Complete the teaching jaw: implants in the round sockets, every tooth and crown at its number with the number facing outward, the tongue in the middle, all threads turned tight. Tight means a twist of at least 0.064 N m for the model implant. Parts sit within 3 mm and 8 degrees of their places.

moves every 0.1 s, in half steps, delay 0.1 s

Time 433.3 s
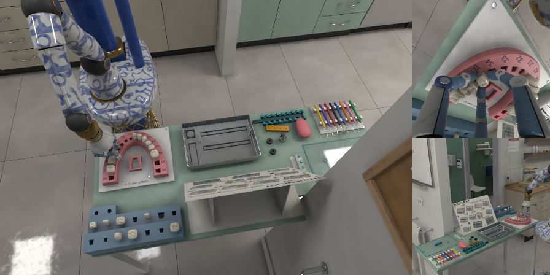C560 R412747372513599504592486537027t500479647i519510647m481511647e388627426

R502450495498504501500
R506440486499508503500t500501500i500501500
R518448452499516503500
R532464417499526503500
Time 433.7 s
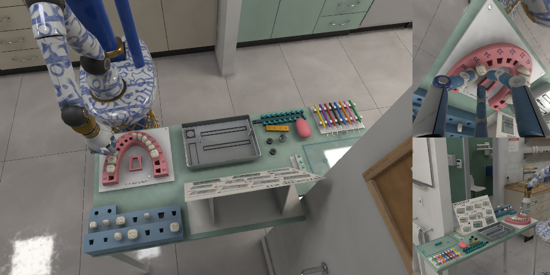C560 R413735369512599502594488533027t500478647i518510647m481511647e390626430

R539476400499532503500
R540484397497534504500
R540486397496538505500
R540486394496540505500
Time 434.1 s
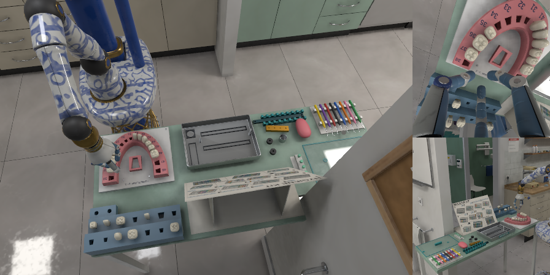C560 R422730347510600499599490509027t500479647i518511647m481511647e392632415

R540488397493540504500
R540488397492542502500
R540486394492540502500
R540486394492538502500
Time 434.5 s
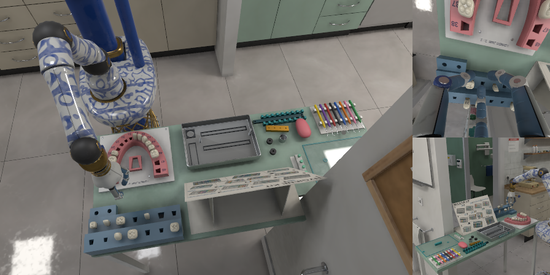C560 R431727324506600493597492478027t500479647i518511647m481511647e400643399

R540486394492536502500
R538490398491534500500
R532508417493526499500
R523526439494520501500
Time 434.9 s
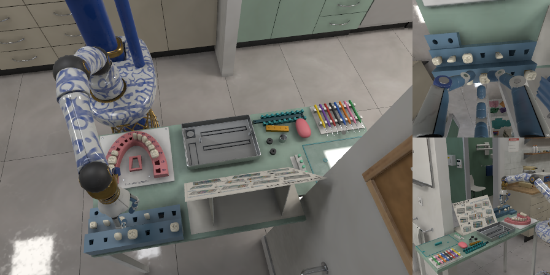C560 R439724302503599488588492453027t500479647i518511647m481511647e410662385

R512532467496512500500
R504532487
R500522496497502499500
R500512500
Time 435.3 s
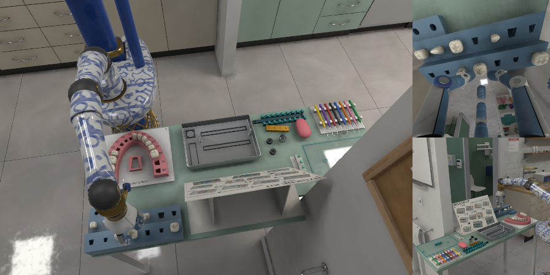C560 R442731296502599486584491447027t500479647i518511647m481511647e413669381

hold
hold
hold
R499510498t500498500i502501500m498501500
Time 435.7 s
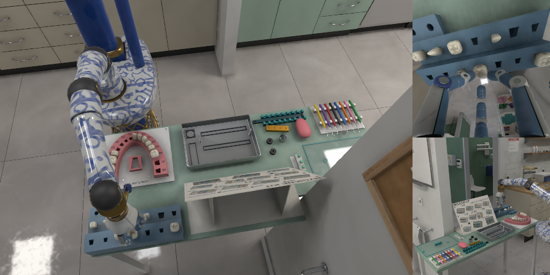C560 R442732296502599485584490447027t500479647i518511647m481511647e413668382

R499520498t500494500i505503500m495503500
R498528501
R498528501
R500520500
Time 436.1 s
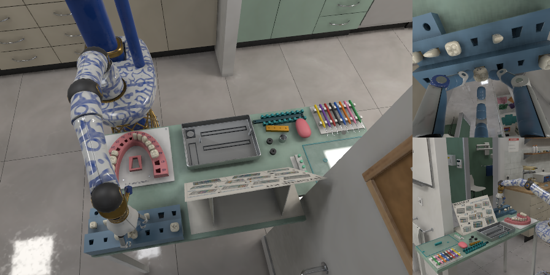C560 R442736296502599485584491447037t500473647i523513647m477513647e412669381

R500514500
hold
R500500500
hold
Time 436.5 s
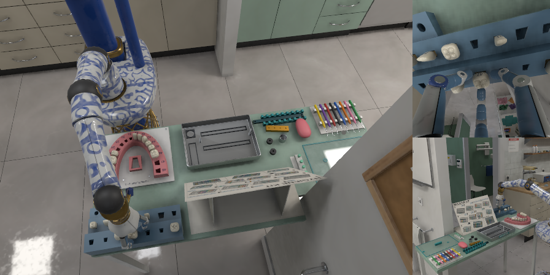C560 R442739296502599485584490447039t500473647i523514647m476514647e412669381

hold
Rt500503500i497498500m503498500
Rt500506500i496497500m505497500
Ri496497500
Rt500506500i495497500m505497500
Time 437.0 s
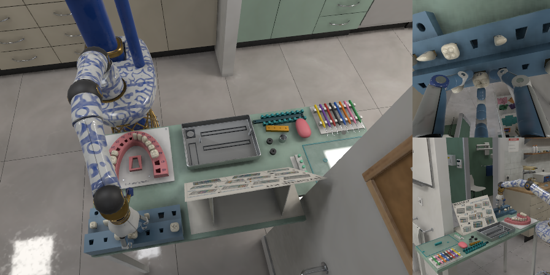C560 R442739296502599485584490447031t500477647i521512647m479512647e412669381

Rt500501500i498499500m501499500
Rt500505498i494497497m506496497
Rt500509496i489494495m512493494
Rt500512495i486492493m515491492
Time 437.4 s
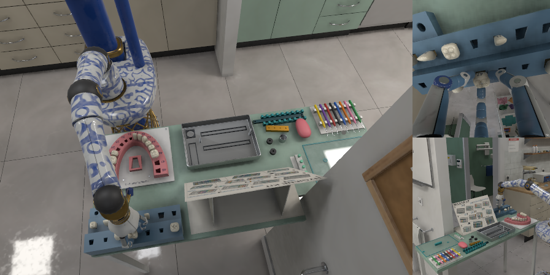C560 R442739296502599485584490447028t500478647i519511647m481511647e412669381

hold
R500492500t500511495
R500486500
R500478500
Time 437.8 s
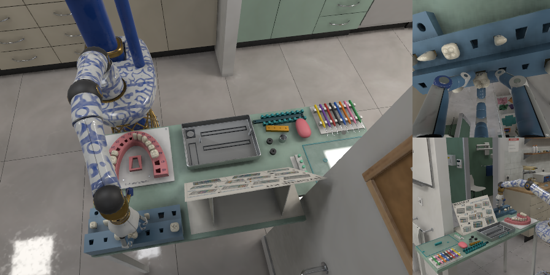C560 R442738296502599485584491447027t500479647i519510646m482511647e412669381

R500472500
R500466500
R502462504500502500500
R503452514500510500500
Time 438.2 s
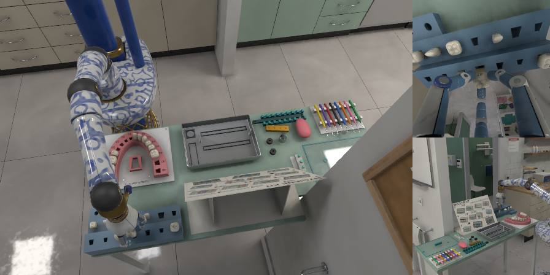C560 R442731296502599485584490447026t500479647i519510646m482511647e413668382

R506448530502522499500
R515464564504540498500
R521488595504554500500
R522498610504562500500
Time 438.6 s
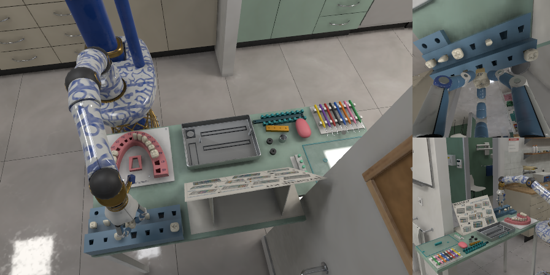C560 R444723306500599486570490429026t500479647i519510646m482511647e413653392

R523502612504568500500
R524502609504570500500
R525502611503574501500
R524502609501572502500
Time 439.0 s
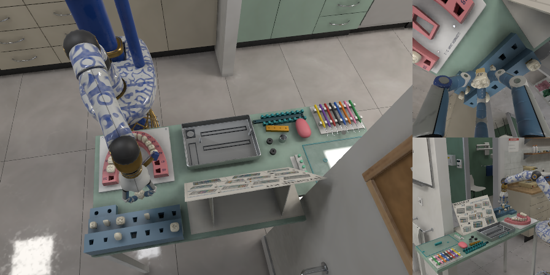C560 R449724331494599489525491404026t500479647i519510646m482511647e416639409

R524502609502570504500
R524502609502566504500
R523508603499560503500
R517530577499546503500
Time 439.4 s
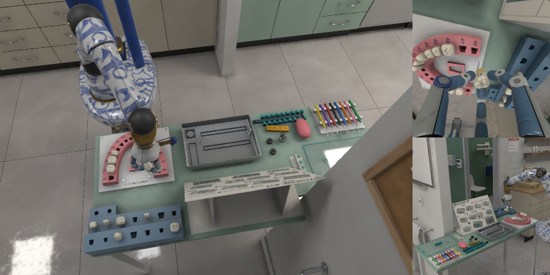C560 R454725355489599493474490404026t500479647i519510646m482511647e418632423

R510550546501532502500
R505554520501516502500
R503546505
R500530500
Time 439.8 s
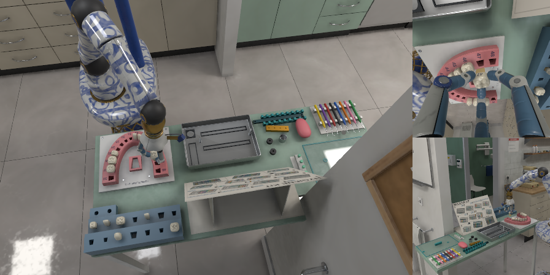C560 R455735364486599494455489411026t500479647i519510646m482511647e421633423

R499514498
Rm513490493
hold
hold
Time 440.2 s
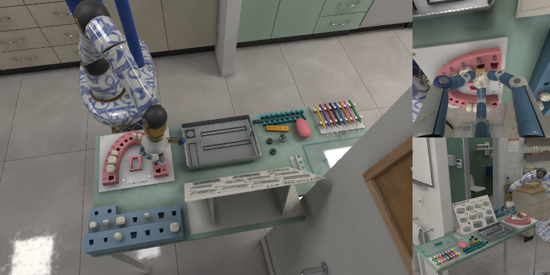C560 R455738364486599495456489411026t500479647i518510646m482511647e422634422

R501500502500502500500
R501504502
R503508501500502500500
R502508499
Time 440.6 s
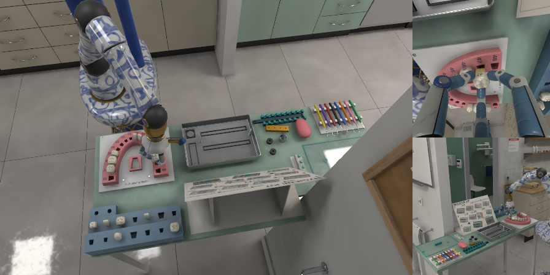C560 R456739364486599495455489412026t500479647i518510646m481511647e422634422

R500510500
R498510501
R500510500
R500510500
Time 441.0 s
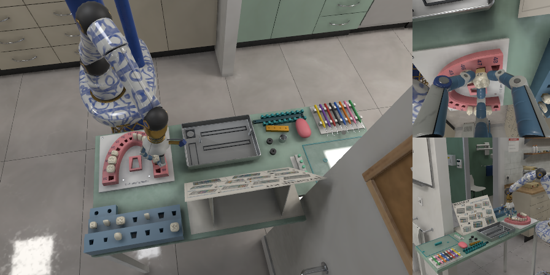C560 R456741364486599495454489412026t500479647i518510646m481511647e423635421

R500510500
R500510500
R500512500
R500512500
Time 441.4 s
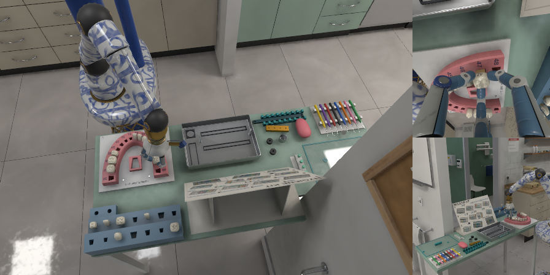C560 R456743364486599495454489412026t500479647i518510646m481510647e424636420

R500510500
R500510500
R500512500
R501510502
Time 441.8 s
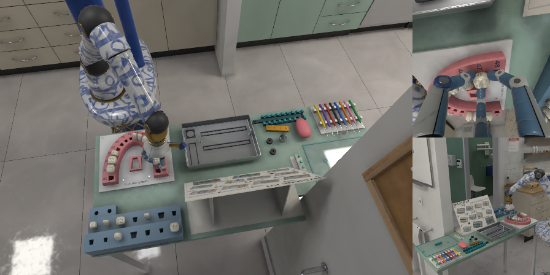C560 R455746364486599495454489412026t500479647i518510646m481510647e425637420

hold
hold
Rt500509496i490493495m511492495
Rt500504498i496497498m505497498
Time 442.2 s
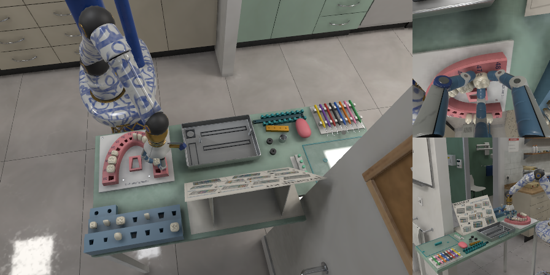C560 R456747364486599495454489412026t500479646i518511646m481511647e425637419

Rt500499500i501500500m499500500
Ri501500500m499500500
Rt500498500i501501500m499500500
Rt500497500i502501500m499500500
Rt500496500m498501499
hold
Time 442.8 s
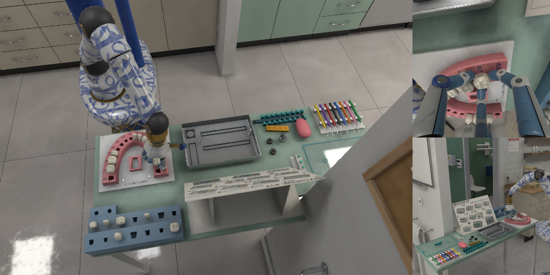C560 R456747364486599495454489412032t500477646i521513647m478513647e425637419

Rt500497501
R499490498t500497501
R499476498
R499458498t500499500
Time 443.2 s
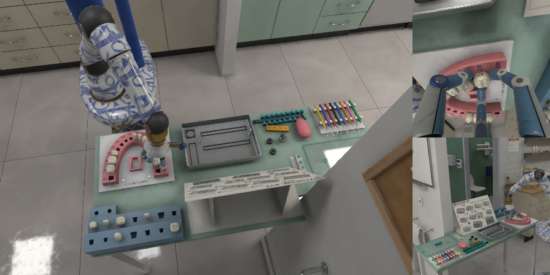C560 R456745364486599495454489412036t500474647i521513647m477513646e424636420

R495444496t500501500i501500500
R474442480t500501500
R449448461
R431460448
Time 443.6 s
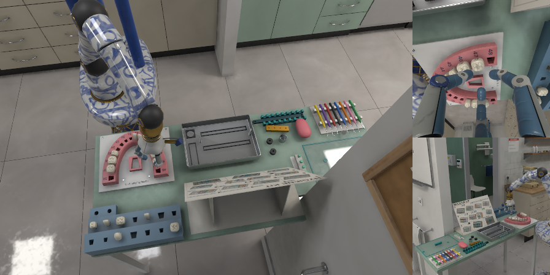C560 R450732359487599495454489412036t500474647i522513647m477513646e418633423

R426472443
R433488449
R448504459
R467516474
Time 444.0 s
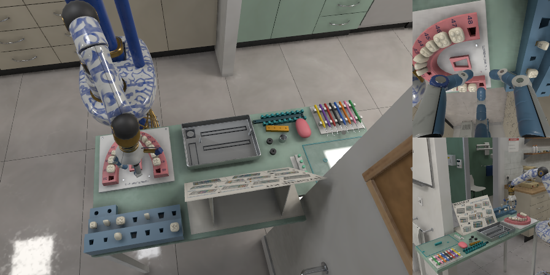C560 R435729348486599495454490412036t500474647i522513647m477513646e414633418

R486524489
R496518497
hold
R500500500
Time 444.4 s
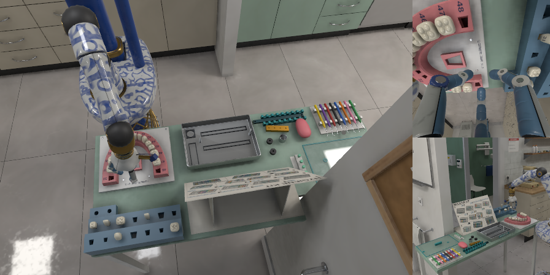C560 R434733346486599495454489412036t500474647i522513647m477513646e415634417

hold
hold
B500503500
B500511500
B501519500
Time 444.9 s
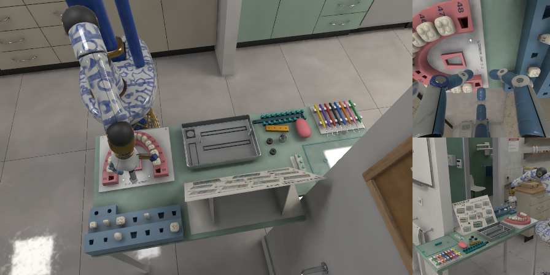C560 R435733347486599495454489412036t500474647i522513647m477513646e417634417

B501527500
B501534500
B501540500
B502545500
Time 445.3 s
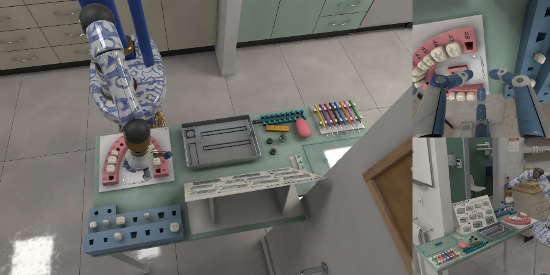C560 R450733349486599495454489412036t500474647i522513647m477513646e431634420

B502549500
B502550500
B502549500
B502547500
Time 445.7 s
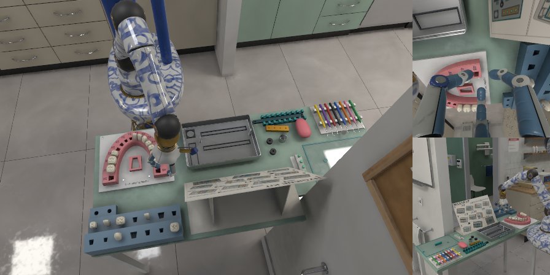C560 R471733353486599495454489412036t500474647i522513647m477513646e452634423

B501544500
B501539500
B501532500
B501525500
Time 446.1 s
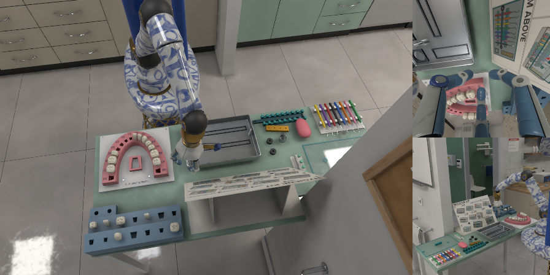C560 R488733356486599495454489412036t500474647i522513647m477513646e469634427

B501517500
B500508500
hold
hold
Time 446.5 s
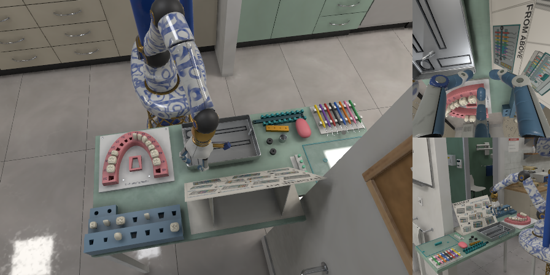C560 R493733357486599495454489412036t500474647i522513647m477513646e474634428

hold
R489500492500498500500
R473498482499494498500
R458498470499488498500
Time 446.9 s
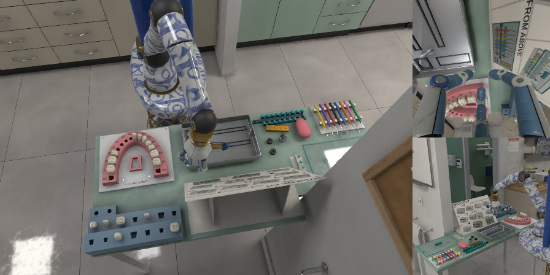C560 R490733355487599494456489411036t500474647i522513647m477513646e472634427

R445498458499484498500
R430498446498476496500
R414496436498468496500
R410496434496466497500
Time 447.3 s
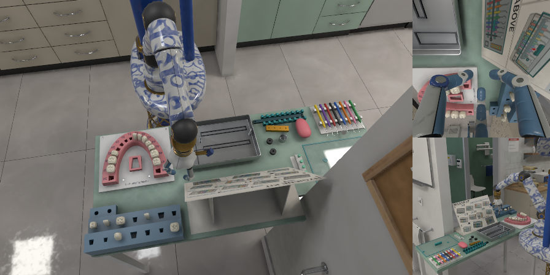C560 R475732344490599492473490404036t500474647i522513647m477513646e466636421

R410496434495464496500
R409498436494460496500
R408498434494460496500
R410496434494462496500
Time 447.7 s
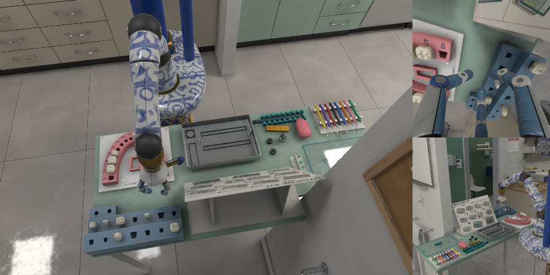C560 R455732328496599487501487401036t500474647i522513647m477513646e456641412

R410496434493462499500
R410498434491464500500
R413500434493468499500
R428514447493474499500
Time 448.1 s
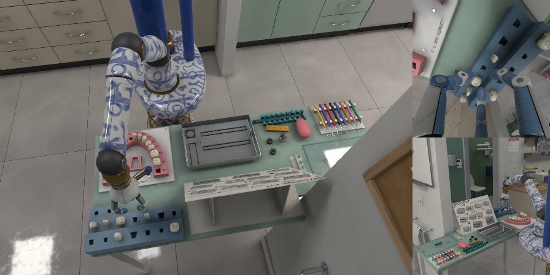C560 R436731313501598483527483405036t500474647i522513647m477513646e443650403

R450530463494482501500
R476534483496490500500
R493532495497494499500
R500520500498498501500
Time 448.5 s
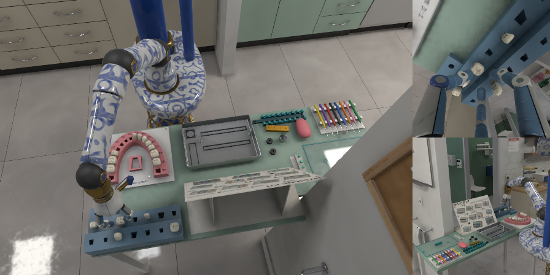C560 R429738308503598480537481409036t500474647i522513647m477513646e438656398

R500510500
hold
hold
hold
R497508499
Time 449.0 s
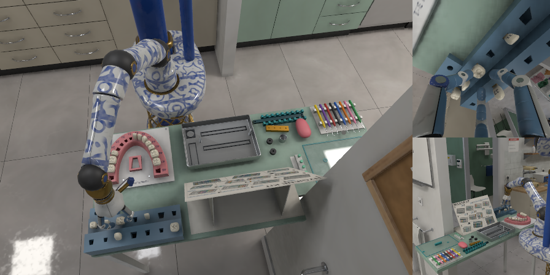C560 R428739308503598480537480409036t500474647i522513647m477513646e438656398

R496518500
R496524500
R497526499
R500520500
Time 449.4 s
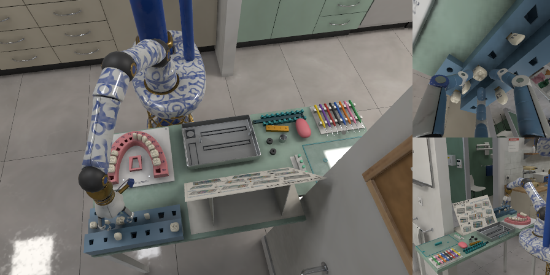C560 R428744308503598480537480409036t500474647i522513647m477513646e438658397

R500512500
R500506500
Rm500500501
R500500500
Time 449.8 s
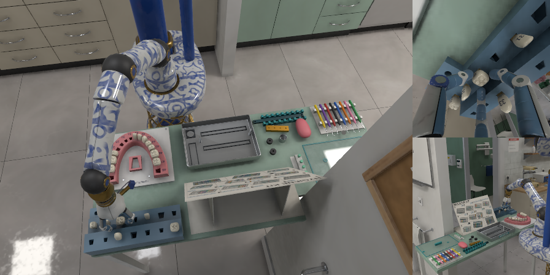C560 R428746308503598480537480409036t500474647i522513647m477513646e438659397

hold
Rt500503500i497498500m502499500
Rt500505500i496497500m505498500
Rt500505500i496497500
Rt500505500i495497500m505498500
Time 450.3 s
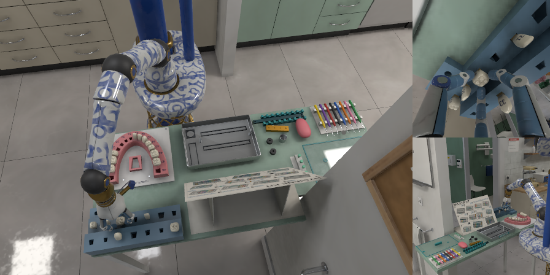C560 R428746308503598480537480409028t500479647i519511647m481511647e438659397

Rt500501500i498499500m501499500
Rt500504498i494497497m506496497
Rt500508496i489494494m511493494
Ri490495495m511494495
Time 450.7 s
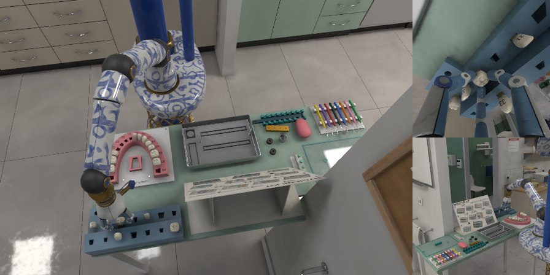C560 R428746308503598480537480409025t500480646i517510646m482510647e438659397

hold
R500492500i492495496m509495496
R500486500
R500478500
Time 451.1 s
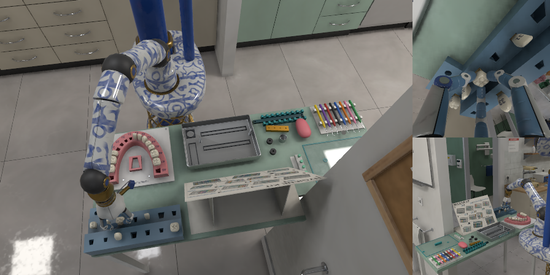C560 R428745308503598480537480409024t500480646i517510646m482510646e438658397

R500472500
R500466500
R501460502500504500500
R508450512502516499500
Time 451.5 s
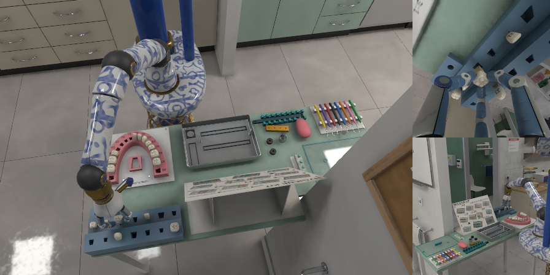C560 R428738308502598480536480409024t500480646i517510646m482510646e438656399

R517444525504530498500
R536458553506552499500
R552476579508572498500t500509497i490493495m511494495
R558484592506582499500t500510496i489492494m513493494
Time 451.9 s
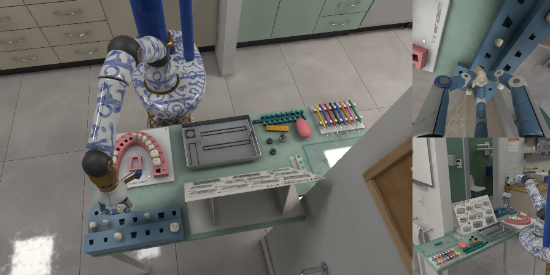C560 R435729319497598483499483401024t500480646i517510646m482510646e447645408

R558488592507586501500i488492494
R558490592505590502500m513493493
R559490589502590504500
R560488591500586504500
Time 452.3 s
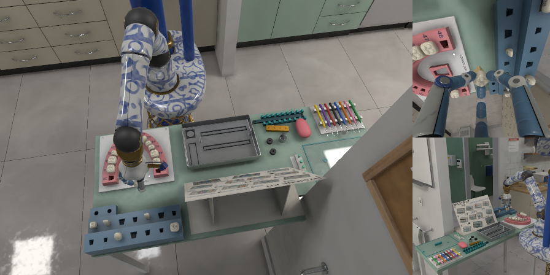C560 R447726340487599489438484424023t500480646i517509646m483510646e459634422

R557494590499578507500
R542520569499562507500
R526546543500544504500
R512554519501522502500
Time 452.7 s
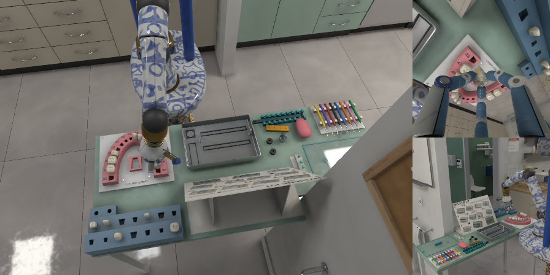C560 R456730355480598495410480461023t500480646i517509646m483510646e465631430

R505546506
R501528502
R500514500500500500500t500509496i490494495m510493495
Rt500507497i492495496m507495496
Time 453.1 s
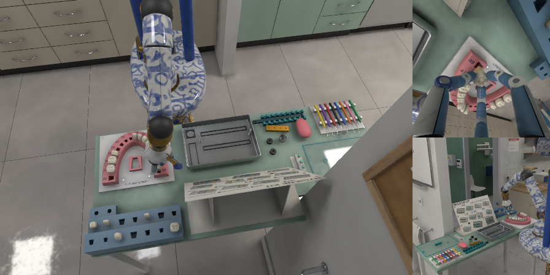C560 R457737355480598496409480463023t500480646i517509646m483510646e467633427

R500500500
hold
hold
R502500499504502503500
R502504495510504506500
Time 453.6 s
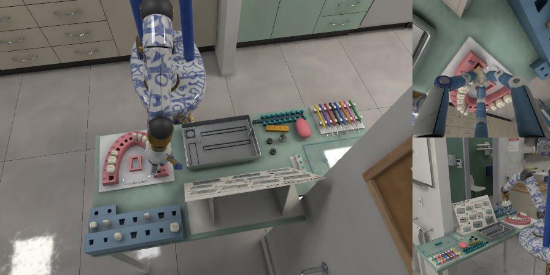C560 R457737355479598497409479464024t500480646i517509646m482510646e467633426

R502508495510504506500
R501510497
R500510500501500502500
R498510501
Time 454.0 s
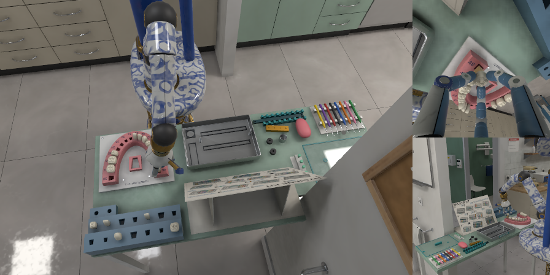C560 R457740355476597502409478464024t500480646i517509646m482510646e469636423

R500510500
R500510500
R500512500
R498512501
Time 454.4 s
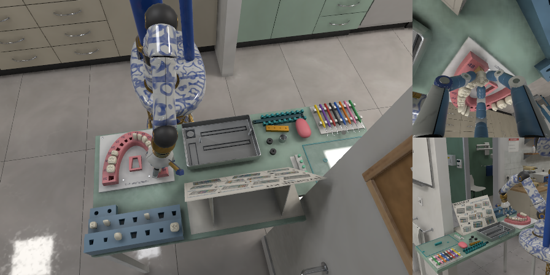C560 R457742355476597502409478464024t500480646i517509646m482510646e470637422

R500510500
R501510502
R501512502
R500508500
